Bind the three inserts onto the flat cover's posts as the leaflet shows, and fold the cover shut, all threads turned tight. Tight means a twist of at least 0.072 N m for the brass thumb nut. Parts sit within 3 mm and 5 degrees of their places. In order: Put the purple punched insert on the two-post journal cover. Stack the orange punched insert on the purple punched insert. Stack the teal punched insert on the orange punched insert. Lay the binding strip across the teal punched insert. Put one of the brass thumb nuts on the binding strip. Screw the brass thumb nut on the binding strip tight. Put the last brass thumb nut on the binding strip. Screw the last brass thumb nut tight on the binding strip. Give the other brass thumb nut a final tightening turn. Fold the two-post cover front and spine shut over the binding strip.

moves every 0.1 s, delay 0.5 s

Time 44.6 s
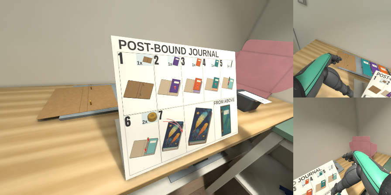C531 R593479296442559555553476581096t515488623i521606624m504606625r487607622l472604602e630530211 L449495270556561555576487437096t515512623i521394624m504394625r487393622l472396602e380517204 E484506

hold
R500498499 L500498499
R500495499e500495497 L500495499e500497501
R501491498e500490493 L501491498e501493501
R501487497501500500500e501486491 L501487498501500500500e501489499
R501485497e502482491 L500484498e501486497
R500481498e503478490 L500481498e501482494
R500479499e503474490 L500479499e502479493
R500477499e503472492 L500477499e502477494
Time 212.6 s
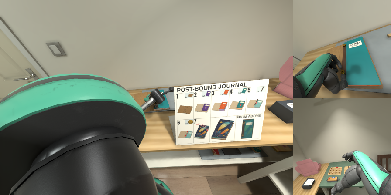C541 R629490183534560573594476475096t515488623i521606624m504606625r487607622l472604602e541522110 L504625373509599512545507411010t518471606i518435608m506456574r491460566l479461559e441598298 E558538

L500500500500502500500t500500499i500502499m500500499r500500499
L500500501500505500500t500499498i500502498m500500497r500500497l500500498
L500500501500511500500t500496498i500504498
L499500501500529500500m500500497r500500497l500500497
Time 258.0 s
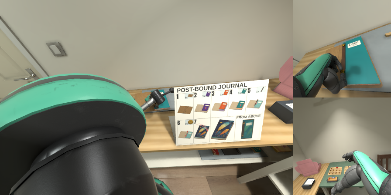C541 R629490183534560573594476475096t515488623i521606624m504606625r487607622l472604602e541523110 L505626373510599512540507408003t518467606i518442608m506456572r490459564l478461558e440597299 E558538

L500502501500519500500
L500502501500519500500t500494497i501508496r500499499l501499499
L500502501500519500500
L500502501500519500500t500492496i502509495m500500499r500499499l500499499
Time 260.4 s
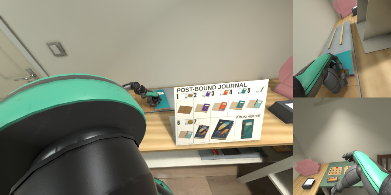C541 R629490183534560573594476475096t515488623i521606624m504606625r487607622l472604602e541523110 L506626374511599489406507466003t519466606i520442608m506456563r490457557l478459552e418565316 E558538

L500503500500519500500
L500502500500520500500
L499502500500520500500
L499503499500519500500
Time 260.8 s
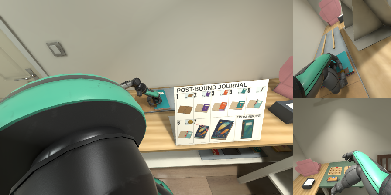C541 R629490183534560573594476475096t515488623i521606624m504606625r487607622l472604602e541523110 L506626374507599486400507493003t519466606i520442608m506456563r490457557l478459552e423565322 E558538

L499503499500518500500
L499503500500513500500
L499503500500507500500
hold
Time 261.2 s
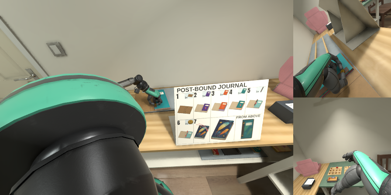C541 R629490183534560573594476475096t515488623i521606624m504606625r487607622l472604602e541523110 L506626373504599485403507521003t519466606i520442608m506456563r490457557l478459552e429564328 E558538

hold
L499502500t500490495i501511494r500500499
L499501500t500498499i500503499r500500499
Lt500501500i500499500r500500501
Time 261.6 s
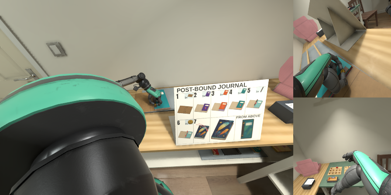C541 R629490183534560573594476475096t515488623i521606624m504606625r487607622l472604602e541523110 L506627373501599484408507539003t520466606i520442608m506456563r490457557l478459552e433563332 E558538

L499501500t500502500r500500501
Lt500503501i500498500
Lt500503500i500497500
Lt500503500i500496500
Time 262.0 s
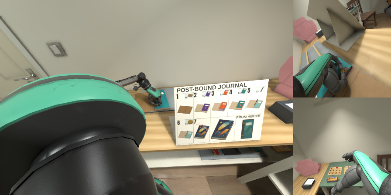C541 R629490183534560573594476475096t515488623i521606624m504606625r487607622l472604602e541523110 L506626373501599484408507539003t519467606i519442608m506456563r490457556l478459552e433563332 E558538

Li500496500
L500500500500497500500t500501500i500498500
L500499500500481501500i500499500m500500502r500501501l500500501e486513483
L499498500500464501500t499500500i499499500m500501506r500502504
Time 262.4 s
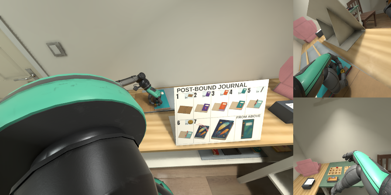C541 R629490183534560573594476475096t515488623i521606624m504606625r487607622l472604602e541523110 L506627373501599484408507539006t520469607i519439608m506456563r490457557l478459551e433563331 E558538

L497498500500454500500m500500506r500500504l501502505
L497499500500451500500t499500500i499500500m500500506r500500504l501502505
L497500500500450500500t499500500m500500505r500500503l500501502
L499499500501452500500m500500505l500500502
